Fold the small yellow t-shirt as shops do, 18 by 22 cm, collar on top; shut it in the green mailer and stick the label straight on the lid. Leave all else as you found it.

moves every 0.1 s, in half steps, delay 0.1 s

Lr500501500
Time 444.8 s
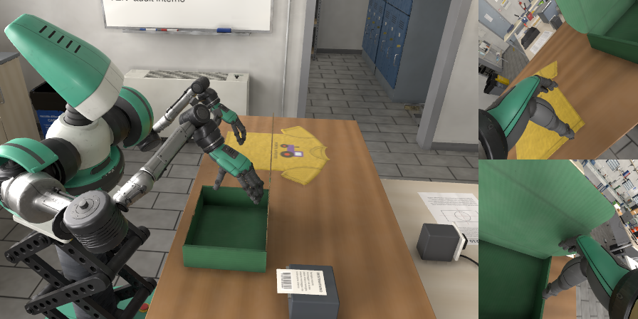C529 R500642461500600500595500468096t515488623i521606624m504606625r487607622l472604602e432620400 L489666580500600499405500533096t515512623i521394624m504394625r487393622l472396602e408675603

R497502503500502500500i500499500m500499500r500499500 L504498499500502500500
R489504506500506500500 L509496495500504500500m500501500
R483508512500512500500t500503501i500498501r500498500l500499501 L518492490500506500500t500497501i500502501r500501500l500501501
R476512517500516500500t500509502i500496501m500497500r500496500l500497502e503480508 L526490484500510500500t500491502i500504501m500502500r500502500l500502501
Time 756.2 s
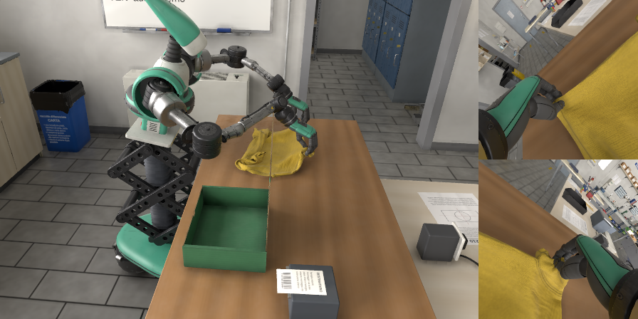C529 R567678587511599498598489482000t518552619i521561627m504553624r487549622l472551609e475643533 L570687658510599497404511524000t520452621i523440627m504448624r487452622l472450610e497630740

R468482507499500492500e484490484 L490492501499500492500
R467482507499502492500 L488492502497500492500
R465482508499502492500 L489492504497500492500
R461486509498502494500 L489494504497500492500
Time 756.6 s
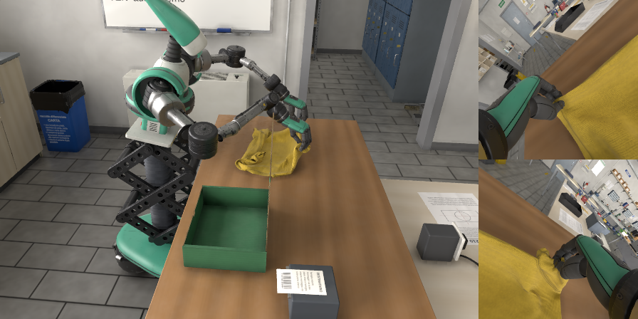C529 R561674588516599497597484481000t518552619i521561627m504553624r487549622l472551609e472642531 L568685659516599496404516524000t520452621i523440627m504448624r487452622l472450610e495630742

R461488509498502494500 L488496502498500494500
R463490509498502494500 L488496502500500494500
R465494508499502492500 L488498502499500492500
R465496508499502492500 L487498505497500492500
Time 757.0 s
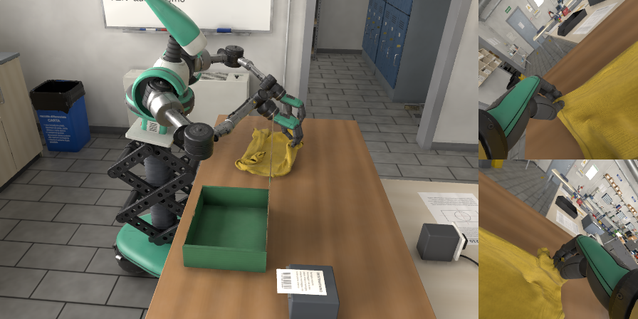C529 R553672590521598496596479480000t518552619i521561627m504553624r487549622l472551609e469642528 L566684659521598495405521524000t520452621i523440627m504448624r487452622l472450610e494631744

R465500508498500494500 L487500505497500492500
R467504507498500494500 L488500502499500490500
R467508507498500494500 L489504504499500490500
R467512509497502492500 L489504504497500492500
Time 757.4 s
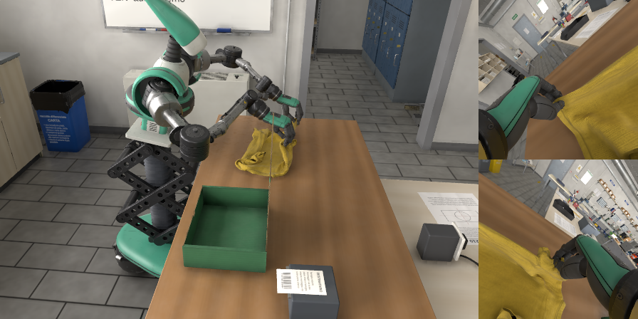C529 R546672592526596494594474480000t518552619i521561627m504553624r487549622l472551609e465642526 L564684660527596493407528524000t520452621i523440627m504448624r487452622l472450610e491632746

R469516509497502492500e489502493 L486504503497500492500
R468518507500502494500 L486506503499500490500
R468520507500500494500 L486508503499500490500
R468524507498500494500 L486508503499500492500
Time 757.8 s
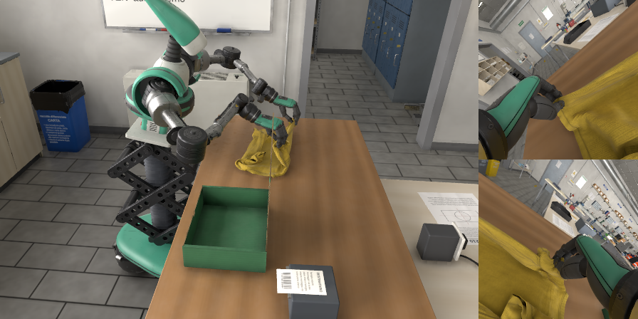C529 R540675593531595493593469479000t518552619i521561627m504553624r487549622l472551609e463643525 L561685660533594492409534523000t520451621i523440627m504448624r487452622l472450610e489634749

R473524507498500494500 L488508502497500492500
R477520506498502494500 L490506501497500492500
R482516504499502496500 L492506503
R486512503499500498500 L494504502499500498500
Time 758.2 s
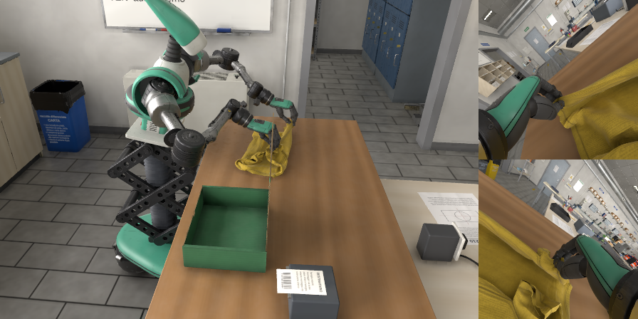C529 R535680595535593492591464479000t518552619i521561627m504553624r487549622l472551609e460646525 L559686661538592490411539522000t520451621i523440627m504448624r487452622l472450610e487636750

R492508503 L496502501499500498500
hold
R500500500
hold
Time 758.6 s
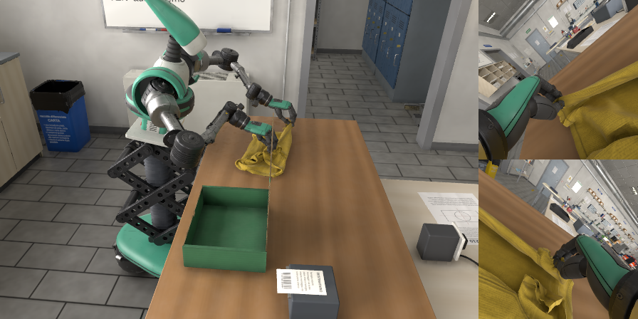C529 R533681595536593492591463479000t518552619i521561627m504553624r487549622l472551609e460647525 L558687661539591490411541522000t520451621i523440627m504448624r487452622l472450610e486636751

hold
R500498500499500498500
R498500501 L500500500
R496504501 L498502501499500498500
R494508502499500498500 L496506501
R494512502 L494508500501500496500
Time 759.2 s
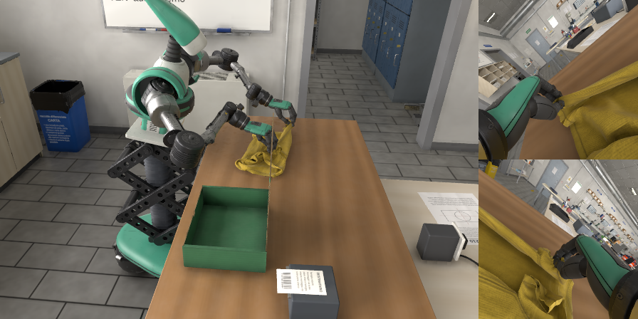C529 R533682595536593491590463479000t518552619i521561627m504553624r487549622l472551609e460647525 L558687661540591490412541522000t520451621i523440627m504448624r487452622l472450610e486636751

R490516501501500496500 L492510501500500494500
R488518502501500496500 L490512501497500492500
R486520503499500496500 L490512501497500492500
R489522504499500496500 L488514502498500494500
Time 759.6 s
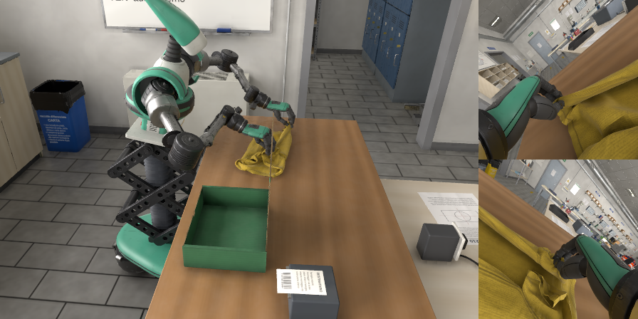C529 R531685596539592491589460479000t518552619i521561627m504553624r487549622l472551609e458648524 L557689661543590489413544522000t520451621i523440627m504448624r487452622l472450610e485638751

R489520504498500494500 L491514503500500494500
R490520501 L492512503500500494500
R492514501499500496500 L494508500498500494500
R494510500 L494508500
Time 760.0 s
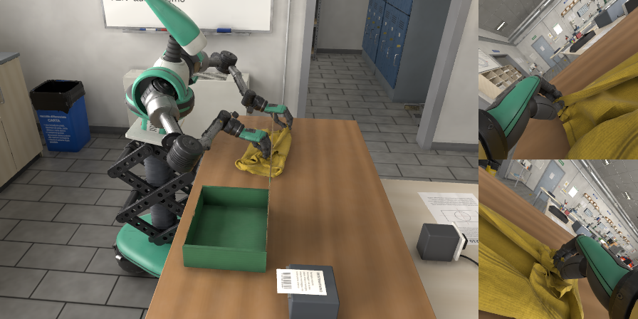C529 R529689596541591490588458480000t518552619i521561627m504553624r487549622l472551609e457651525 L555692661547587488415549522000t520451621i523440627m504448624r487452622l472450610e484641752

R496506501 L496506501499500498500
hold
R500500500
hold
